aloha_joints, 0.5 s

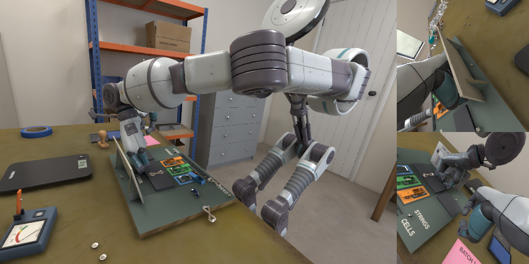R joints 98 67 -66 124 -119 62 -147, 679 -234 72, 0 0 -100, 91 42 0, 3, tips 24 41 133, 27 75 136, 9 54 93. L joints 129 5 -109 72 98 -107 147, 749 -57 21, -28 -11 -95, -2 -99 12, 0, tips 24 -46 133, 27 -71 135, 9 -54 87. Torso joints 289. Base. Camera 918 526 357, -53 -79 -31, -84 53 9
[2.260, 0.092, -1.910, 1.261, 1.716, -1.861, 2.573, 0.00, 0.024, -0.046, 0.133, 0.027, -0.071, 0.135, 0.009, -0.054, 0.087, 1.713, 1.169, -1.158, 2.159, -2.081, 1.085, -2.560, 0.02, 0.024, 0.041, 0.133, 0.027, 0.075, 0.136, 0.009, 0.054, 0.093, 0.289, 0.000, 0.000, 0.000]

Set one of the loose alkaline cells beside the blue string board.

[2.274, 0.103, -1.903, 1.280, 1.716, -1.869, 2.572, 0.00, 0.025, -0.052, 0.130, 0.028, -0.065, 0.132, 0.009, -0.054, 0.080, 1.713, 1.169, -1.158, 2.160, -2.082, 1.085, -2.559, 0.02, 0.024, 0.042, 0.133, 0.027, 0.075, 0.136, 0.008, 0.054, 0.093, 0.289, 0.000, 0.000, 0.000]
